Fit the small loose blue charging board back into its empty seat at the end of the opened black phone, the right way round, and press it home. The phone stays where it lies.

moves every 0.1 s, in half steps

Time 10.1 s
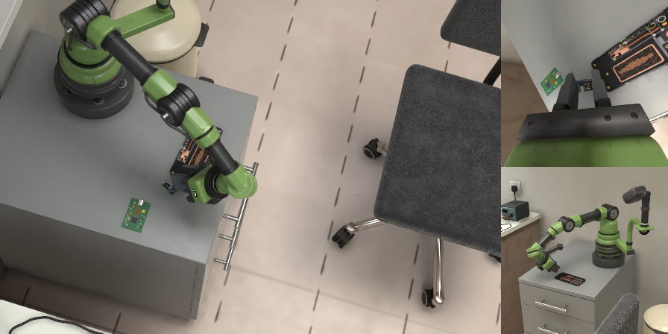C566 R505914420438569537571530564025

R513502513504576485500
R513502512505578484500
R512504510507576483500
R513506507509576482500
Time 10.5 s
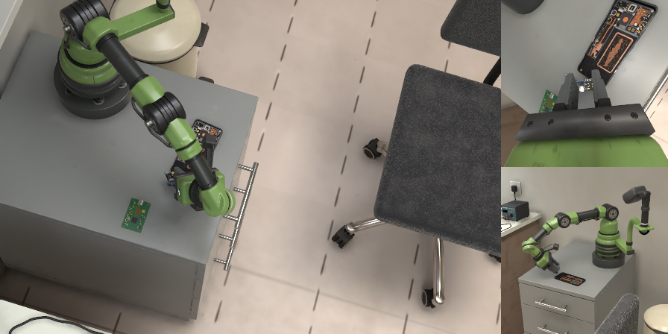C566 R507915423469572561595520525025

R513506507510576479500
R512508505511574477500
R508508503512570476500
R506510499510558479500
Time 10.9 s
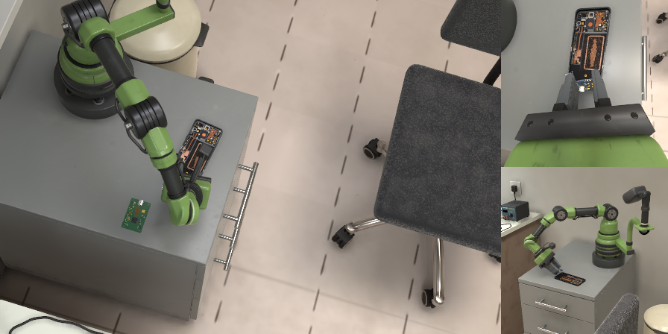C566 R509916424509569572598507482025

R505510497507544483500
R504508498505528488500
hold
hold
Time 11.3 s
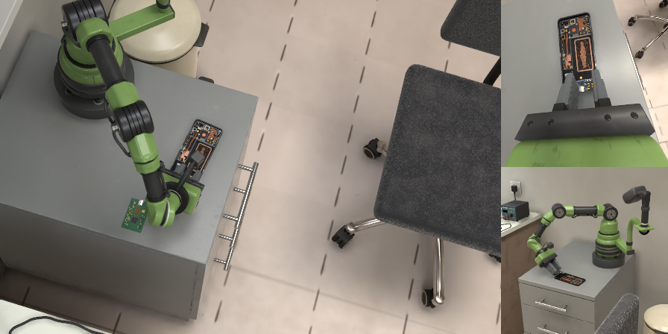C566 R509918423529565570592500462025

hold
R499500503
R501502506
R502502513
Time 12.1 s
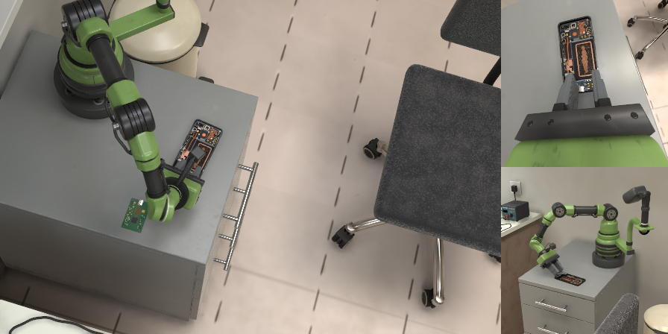C566 R510919426530565570592500461025

R502508504
R501506502
R500506500
hold
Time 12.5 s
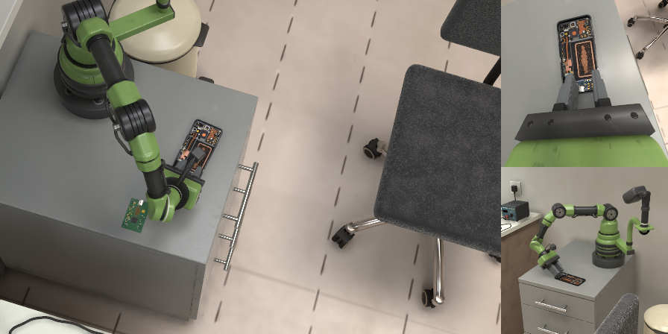C566 R510920426530565570592500461025

hold
R500502500
hold
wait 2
R500500500500500500505
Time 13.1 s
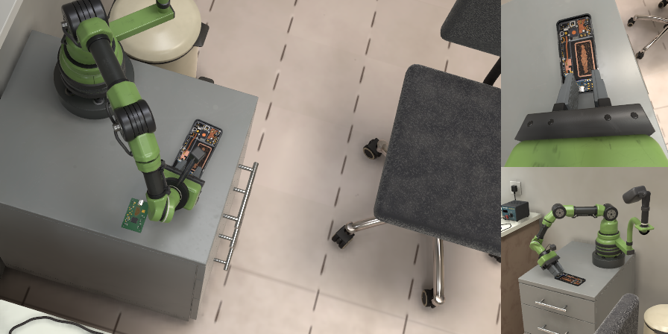C566 R510920426530565570592500461026

hold
hold
R500496500
R500494500500500500497
hold
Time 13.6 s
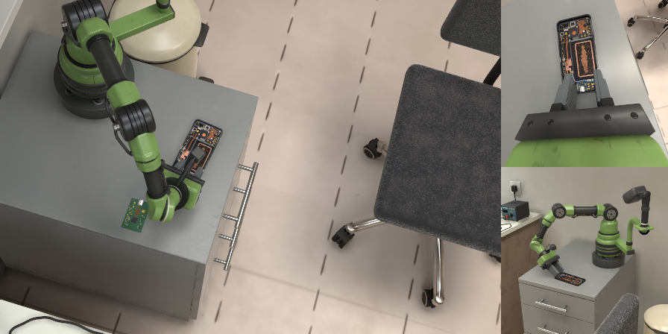C566 R510920426530565570592500461029

R500498500500500500497
R500498500500500500497
R500500500500500500497
R500500500500500500497
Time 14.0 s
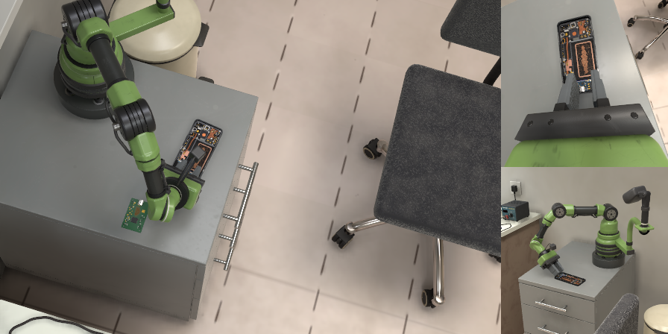C566 R510919426530565570592500461023

R500500500500500500497
R500500500500500500497
R500500500500500500497
R500500500500500500497
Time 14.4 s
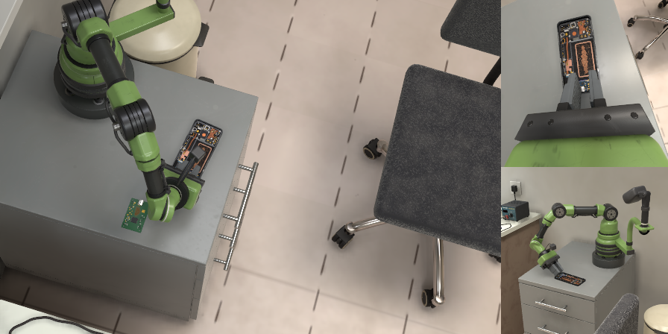C566 R510919426530565570592500461017

R500500500500500500497
hold
R499502503
R499504503
R501506502
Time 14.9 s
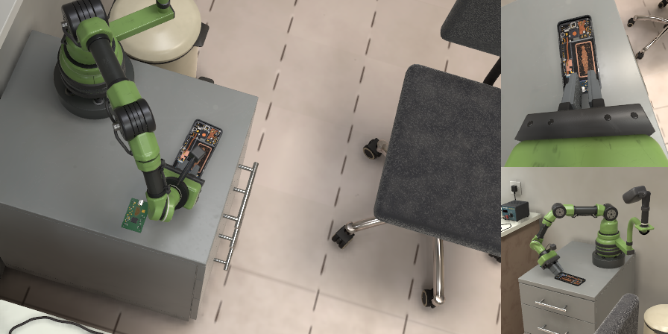C566 R510920427530565570592500461014

R500508500
hold
R500506500
hold
hold
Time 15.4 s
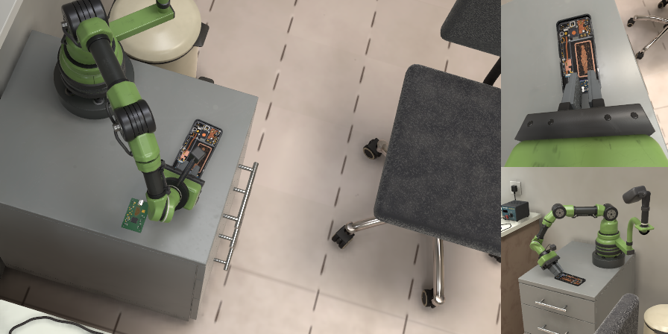C566 R510920427530565570592500460014

hold
R498490501
R497472499500500500540
R497448495500500500540
R495434491500500500540
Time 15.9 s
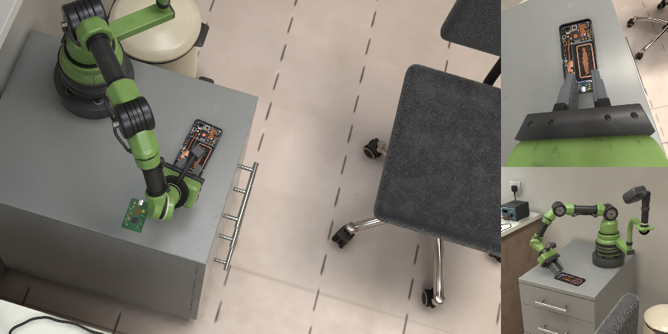C566 R510916426530565570592500460035

R495430485500500500535
R494434483
R492448484
R493464486
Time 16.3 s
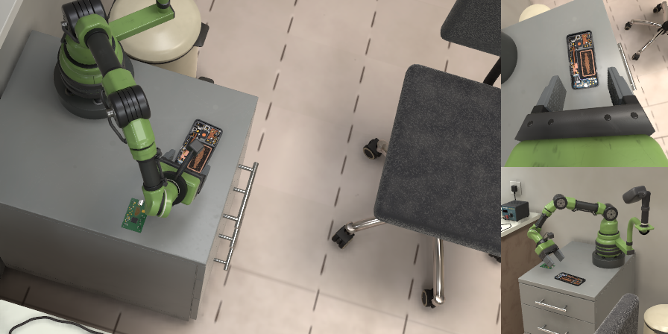C566 R508905424530565570592500460070

R495480491
hold
hold
hold
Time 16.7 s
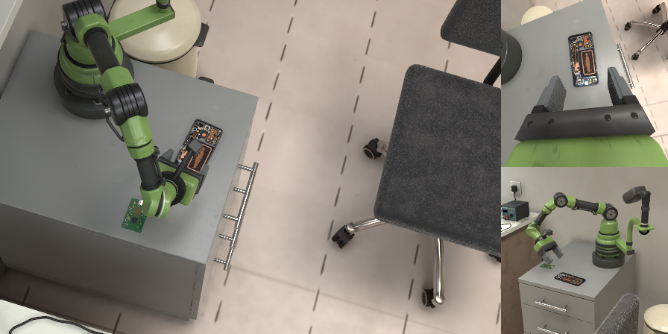C566 R508902422530565570592500460070

hold
hold
hold
hold
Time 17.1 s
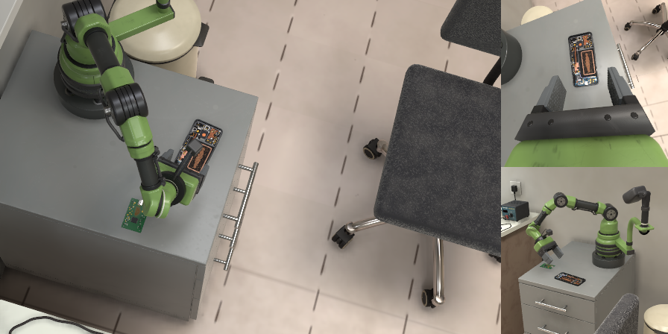C566 R508902422530565570592500460070

hold
hold
hold
hold
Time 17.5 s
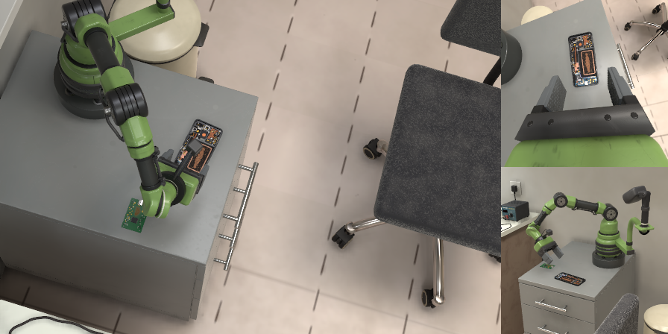C566 R508902422530565570592500460070

done
